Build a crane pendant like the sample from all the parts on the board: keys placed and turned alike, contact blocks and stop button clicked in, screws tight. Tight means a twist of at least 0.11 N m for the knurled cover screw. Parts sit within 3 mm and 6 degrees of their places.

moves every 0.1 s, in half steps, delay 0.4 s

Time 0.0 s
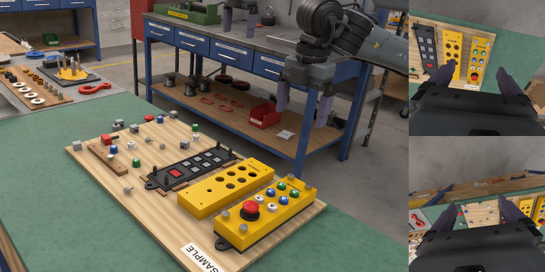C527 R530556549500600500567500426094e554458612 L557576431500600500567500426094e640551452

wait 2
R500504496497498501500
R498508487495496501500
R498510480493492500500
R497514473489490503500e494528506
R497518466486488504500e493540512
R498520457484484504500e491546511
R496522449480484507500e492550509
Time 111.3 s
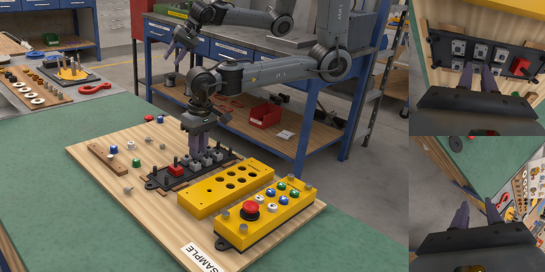C527 R470593589448585490420447473038e580558631 L501627471500600499425500433023e588559491

L500498500500500500508
L500480500
L500460504
L498448522
L497446545500504500500
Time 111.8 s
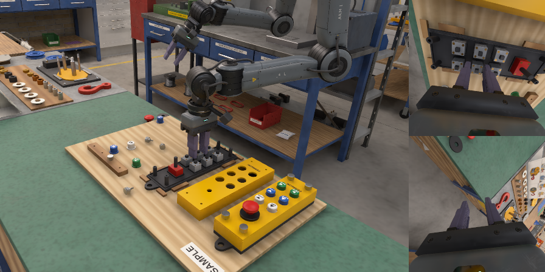C527 R470593589448585490420447473038e580558631 L501626471500600499425500433030e588559491

L498464571500510500500
L496484589500514500500
L496498597503514499500
L494508596503514499500
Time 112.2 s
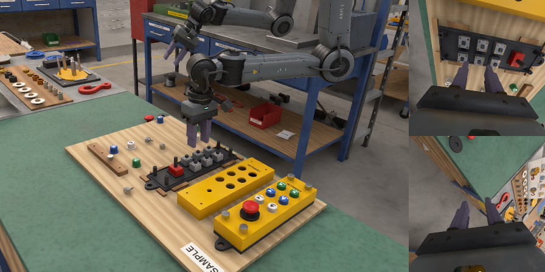C527 R470593589448585490420447473038e580558631 L501617474500600499425499434038e590559490

L496532581502512501500
L499554557
L500552532500502500500
L497538512
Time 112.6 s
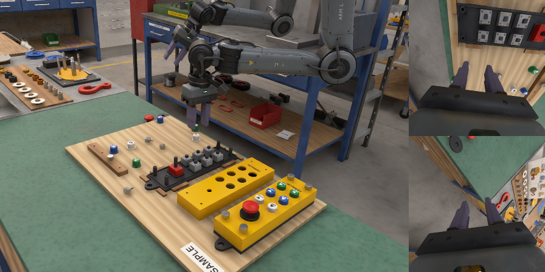C527 R470594589448585490419447473038e580558631 L500614494500600500419500442038e590559485

L499520502
hold
hold
hold
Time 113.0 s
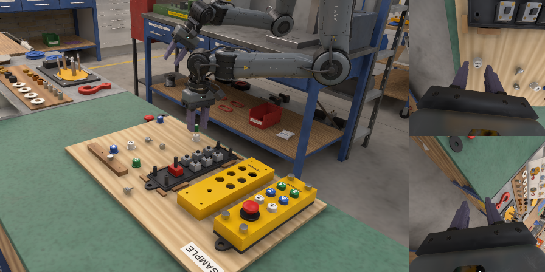C527 R470593590448585491420447473038e580558631 L499624505500600499416499445038e587560484

hold
hold
hold
L497514498503502499500
L495528497
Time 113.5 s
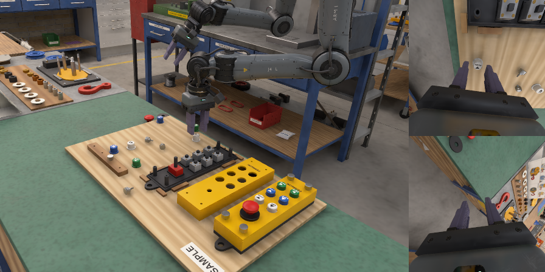C527 R470593589448585490420447473038e580558631 L500625505500600500416500445038e587560484

L498528499
L501522498500500500462
L501512498
hold
hold
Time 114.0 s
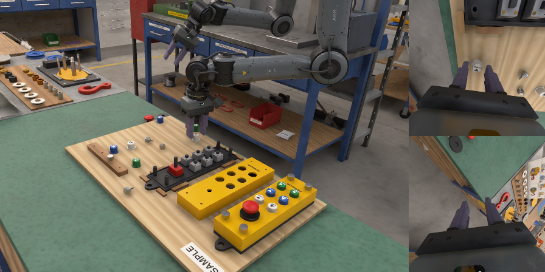C527 R470593590448585490420447473038e580558631 L499629504500600501416501446038e587560487

hold
hold
L500496500
L500472500
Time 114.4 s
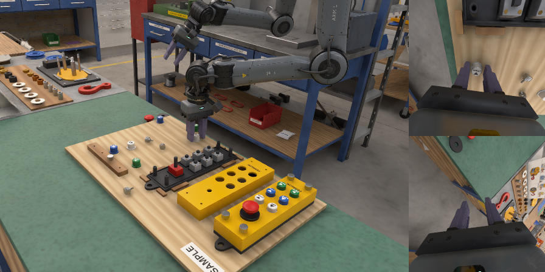C527 R470593589448585490420447473038e580558631 L499631504500600501416501446025e586560487

L499452497501498503500
L491462483503478518500
L484482468506456536500
L484488456512446542500e572482547
